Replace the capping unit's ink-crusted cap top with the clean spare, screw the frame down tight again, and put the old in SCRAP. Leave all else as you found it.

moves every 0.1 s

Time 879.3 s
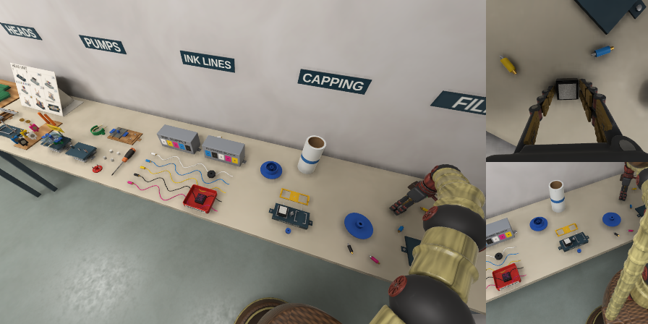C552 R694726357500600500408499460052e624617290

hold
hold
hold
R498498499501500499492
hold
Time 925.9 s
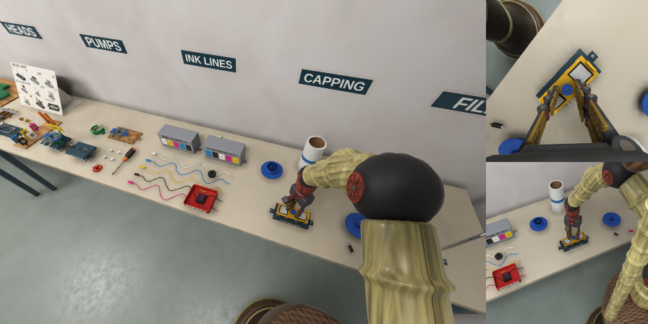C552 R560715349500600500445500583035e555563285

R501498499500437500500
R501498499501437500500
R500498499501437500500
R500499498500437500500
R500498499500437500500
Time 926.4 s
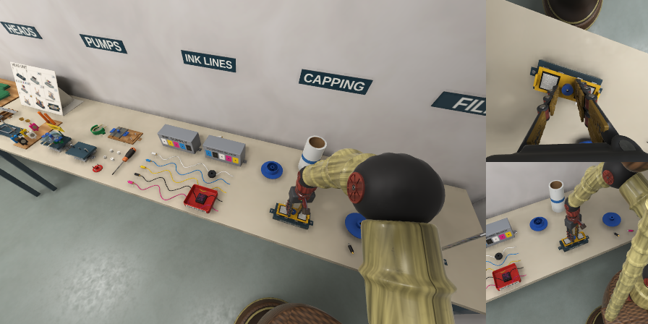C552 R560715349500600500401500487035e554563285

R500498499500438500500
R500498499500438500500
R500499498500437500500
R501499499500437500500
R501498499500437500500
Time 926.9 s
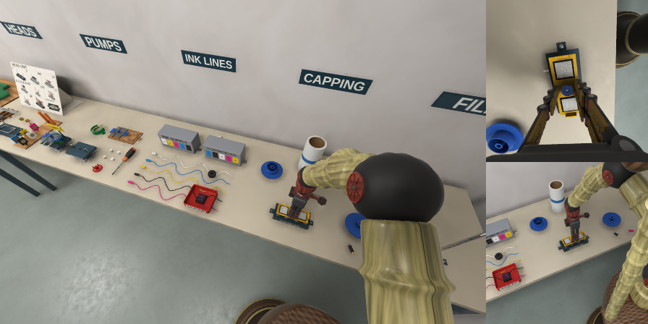C552 R560715349500600500468500405035e554563285

R500498499500437501500
R500498498500437501500
R500498498500438500500
R500498499501438500500
R500498499500439500500
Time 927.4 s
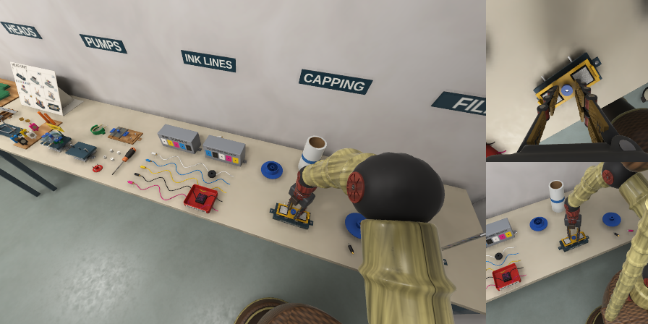C552 R560715349500600500570500429035e554563285

R501498499500449500500
R501498499500463500500
R500499498500480501500
hold
hold
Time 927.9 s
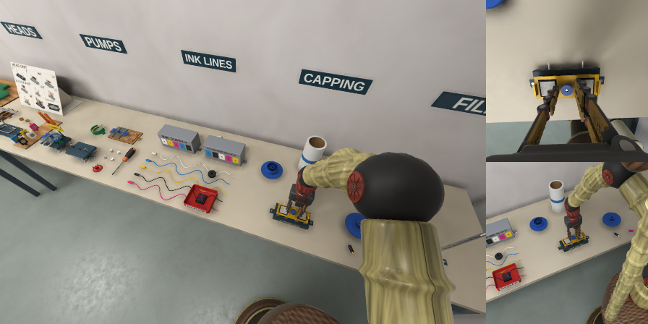C552 R560715349500600500594500467035e555563285

R501498499
R501498499501500500485
hold
hold
hold
hold
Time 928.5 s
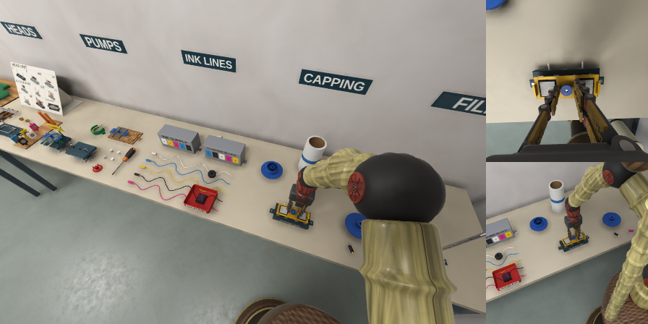C552 R560715349500600501595501467028e555563285

hold
hold
hold
R501498498500502499500
R501498498500513499495
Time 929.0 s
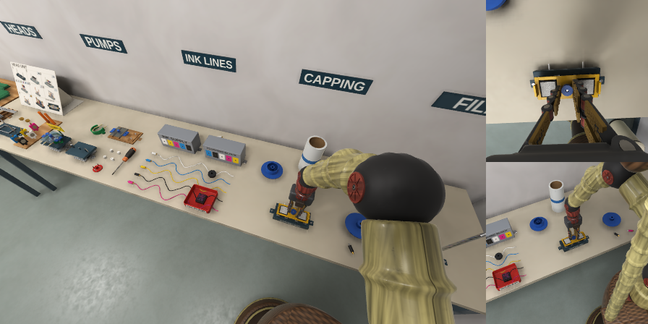C552 R560715349500600501594500465024e555563285

R501498498500526500500
R501498499500542500500
R501498499500555500500
R501498499500562500500
R501498499500564500500
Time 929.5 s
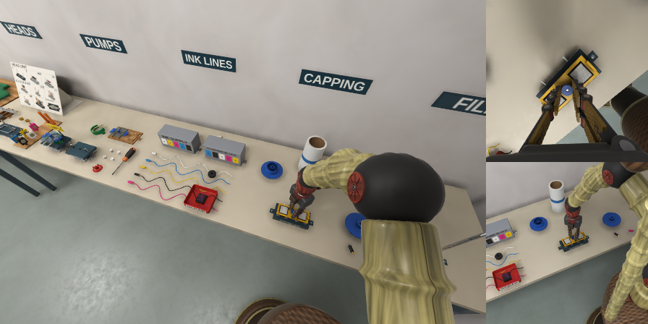C552 R560715349500600501535501406024e555563285

R501498499500564500500
R501498499500564500500
R501498499499563500500
R501498499499563500500
R501498499500563500500
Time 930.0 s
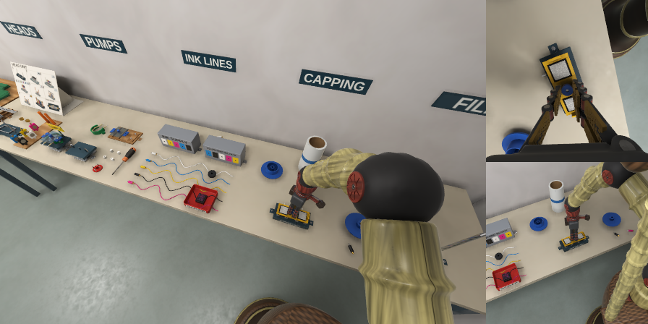C552 R560715349500600500431500428024e555563285

R501498499500563500500
R501498499500563500500
R501498499500563499500
R501498499500563499500
R501498499500563499500
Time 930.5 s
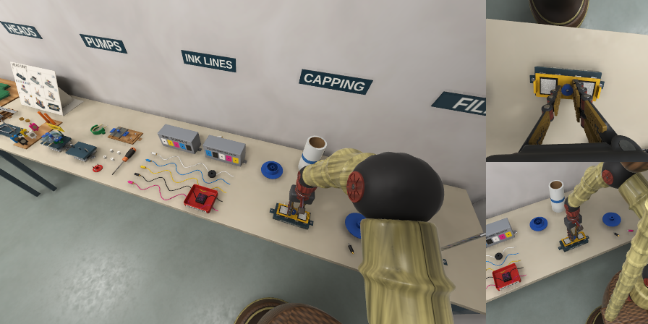C552 R560715349500600500405500530023e555563285

R501498499501563500500
R501498500501563500500
R501497500500563499500
R501497500500563499500
R501497500500563499500
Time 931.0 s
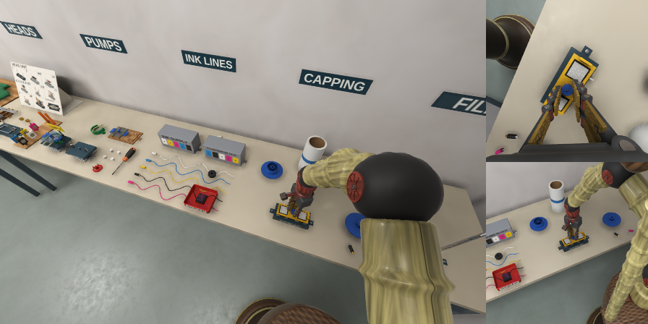C552 R560715349500600500485500599023e555563285

R501497500501563500500
R501497500501563500500
R501497500501563499500
R501497500500563499500
R502497500500560499500
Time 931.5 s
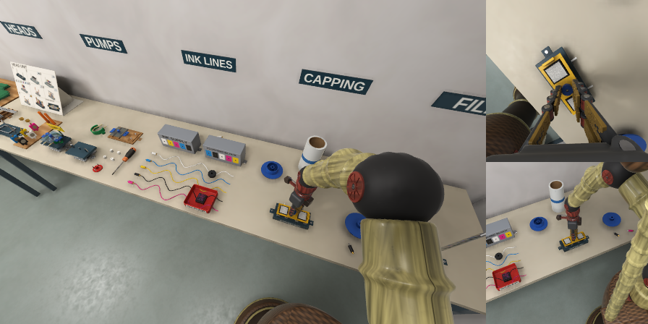C552 R560715349500600500582500557023e555563285

R502497500500550499500
R502497499500537499500
R502497499501521499500
hold
hold
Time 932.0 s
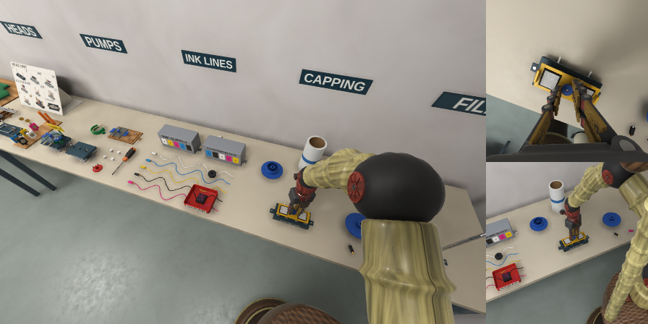C552 R560715349500600500599500515023e555563285

hold
R500498499500500500500
hold
hold
hold
R500498499500500500500
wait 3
R501498499500497500512
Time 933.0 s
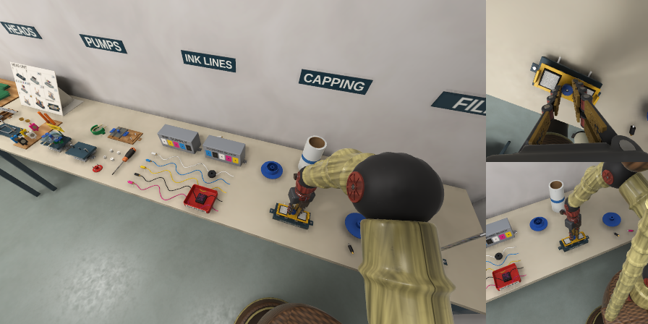C552 R560715349500600500599500514023e554563285

R502497499500494500500
R502497499500486500500
R502497499500475500500
R501498499500459500500
R500499499500447500500
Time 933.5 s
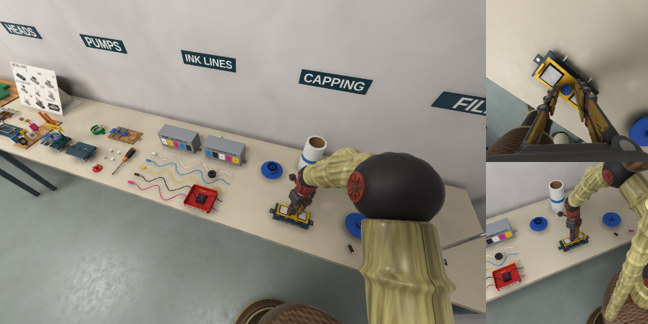C552 R560715349500600500588500548036e555563285

R500499498500441500500
R500498498500439500500
R500498498500438500500
R500498499500438501500
R500499499500438501500
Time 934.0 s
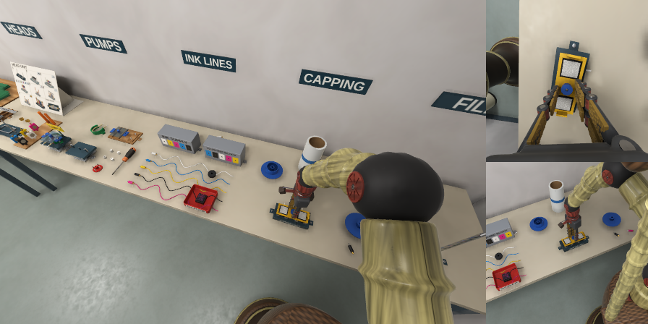C552 R560715349500600500499500600036e554563285

R501498499500439500500
R501498498500439500500
R500498499500439500500
R500498499500438501500
R500498499500438501500
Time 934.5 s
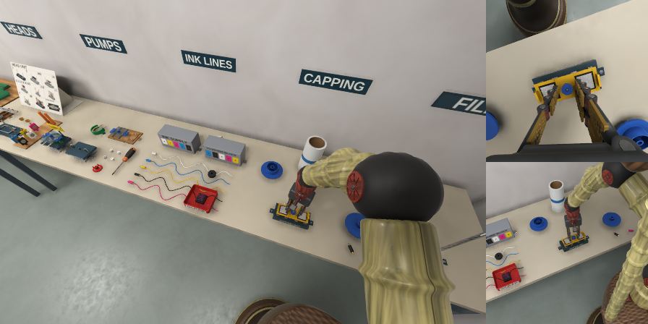C552 R560715349500600500411500546036e555563285

R501498499500438500500
R501499498501441500500
R500499498500451500500
R500498499500464500500
R500498500500480500500
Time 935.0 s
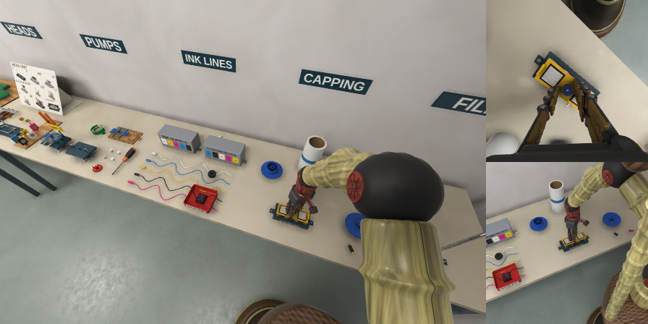C552 R560715349500600500410500457036e554563285

hold
hold
hold
R500498498500500500479
hold
hold
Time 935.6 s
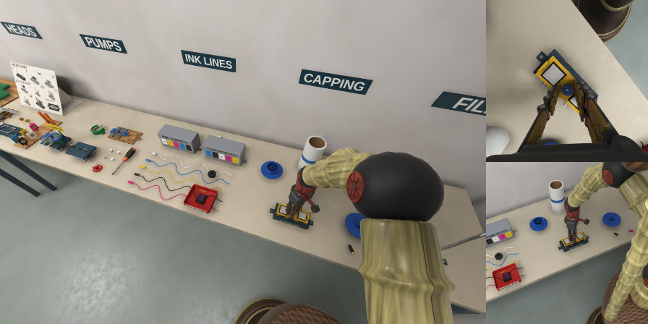C552 R560715349500600500413500451033e554563285

hold
hold
hold
hold
hold
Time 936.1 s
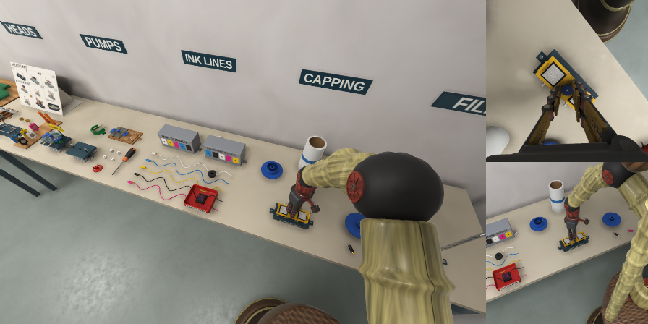C552 R560715349500600500413500451023e555563285

hold
hold
R501498499501510500500
R501498499501529500500
R501498499500543500500
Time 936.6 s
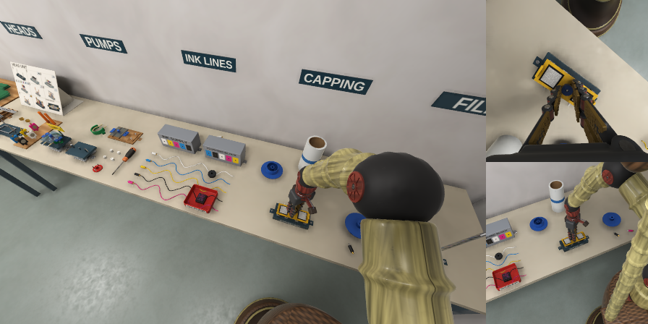C552 R560715349500600500403500474023e555563285

R501498499500548500500
R501498500500549500500
R501498500500550500500
R501498500500550500500
R501498500501549499500
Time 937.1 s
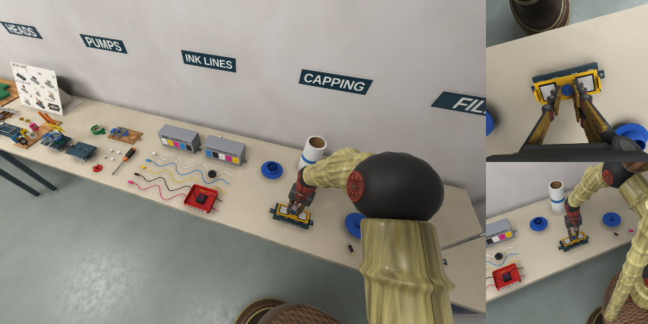C552 R560715349500600500418500557023e555563285

R501498500501543499500
R501498500500532499500
R501498500500524500500
R502498500500521500500
R502498500500520499500
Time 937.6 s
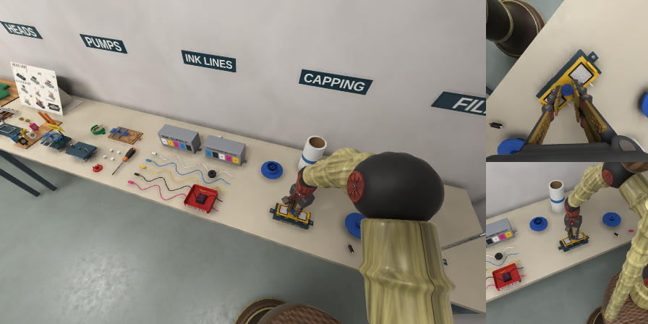C552 R560715349499600500456500590023e555563285

R502498500500520499500
R502498500500520499500
R502498500500520499500
R502498500500520499500
R502498500500521499500
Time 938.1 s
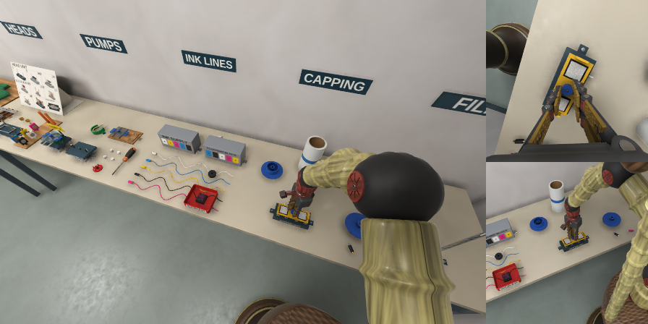C552 R560715349499600500489500599023e555563285

R502498500500521499500
R502498500500521499500
R502498500500518499500
R501498499500494500500
R501498498
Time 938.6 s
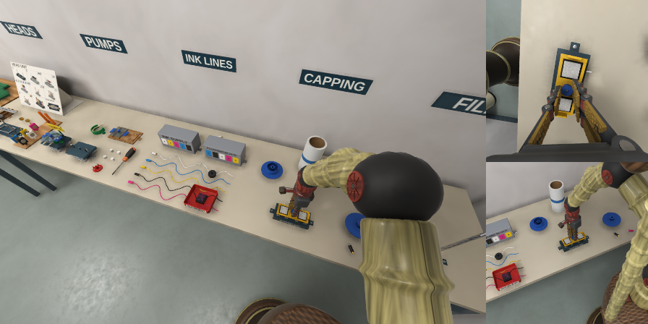C552 R560715349499600500504500600023e555563285

hold
hold
hold
R501498498501508499500
R501498498501516499500
R501498498501521499500
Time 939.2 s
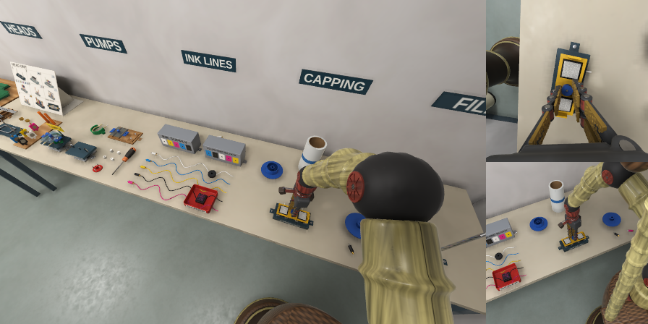C552 R560715349500600500512500599023e555563285

R501498498500521500500
R501498498500521500500
R501498498500519500500
R501498498500513500500
hold
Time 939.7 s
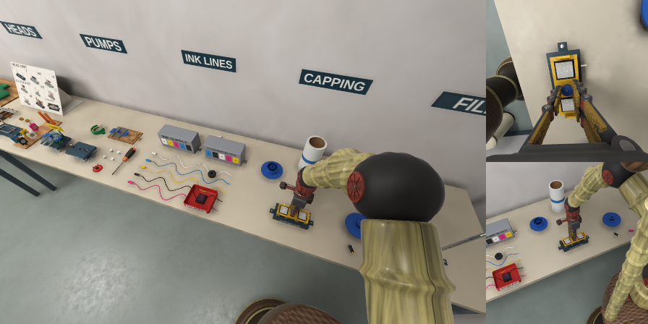C552 R560715349500600500540500592023e555563285

hold
R501498498500502499525
hold
hold
hold
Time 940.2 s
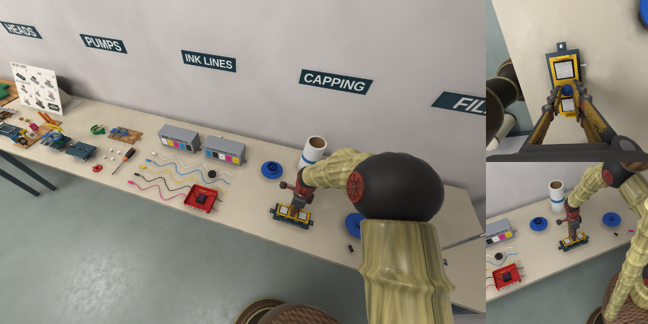C552 R560715349500600500542500591023e555563285

hold
R501498498500501500500
hold
hold
hold
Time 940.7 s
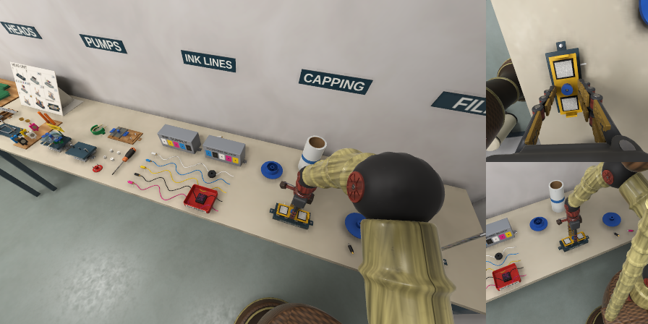C552 R560715349500600500543500590048e554563285

hold
R500497499
R500491499
R500482498
R500467498
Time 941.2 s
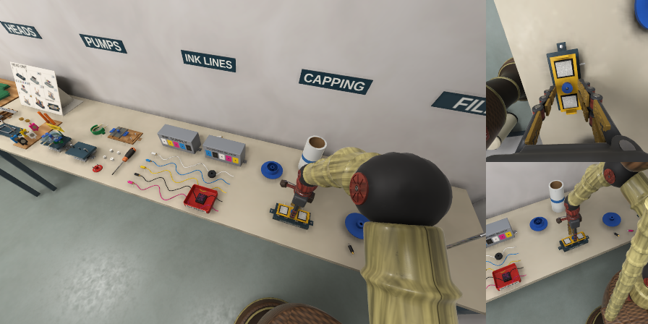C552 R560711348500600500543500590048e554561283

R500456497
R500454494503500500500
R500459490508500499500
R500466487519500498500
R500473484530500498500
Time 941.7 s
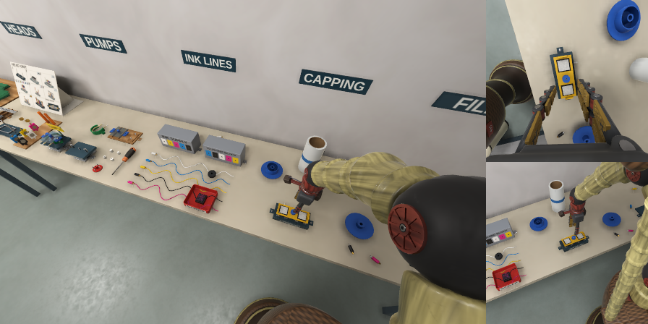C552 R559692346502599514543487589048e552548263

R499483479536500497500
R500491478535500497500
R498496479529499498500
R500498482521500498500
R500499485513500499500
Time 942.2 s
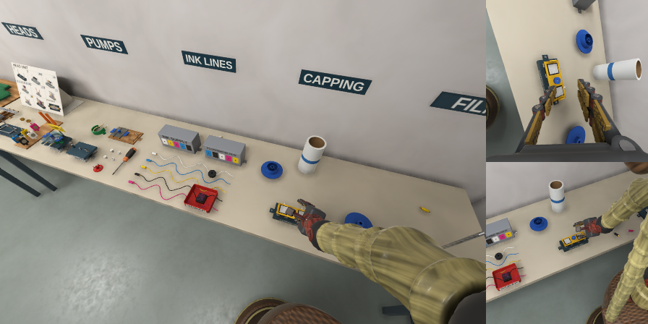C551 R559688336506576565541439568048e551545240

R500499488507500500500
R500498492503500500500
hold
hold
R500499499500500500500
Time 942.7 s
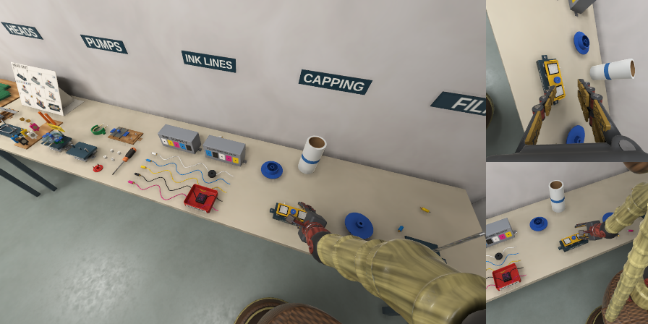C551 R559688334506573568540436565048e551545237

hold
hold
hold
hold
hold
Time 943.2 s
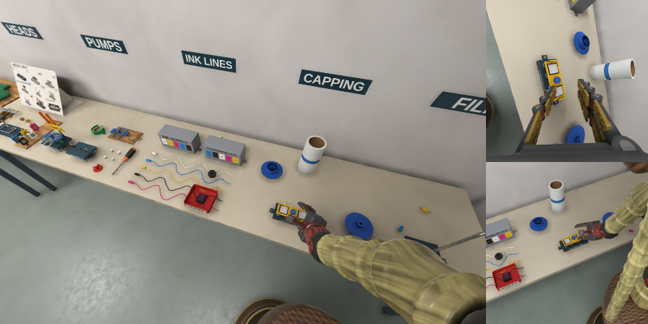C551 R559688334506573568540436565048e550546237

hold
hold
hold
hold
hold
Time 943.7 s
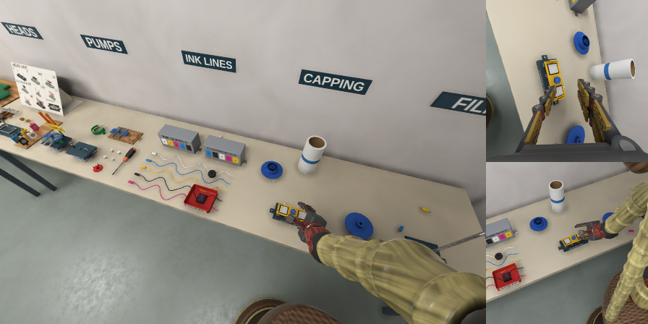C551 R559688334506573568540436565048e550546237

done
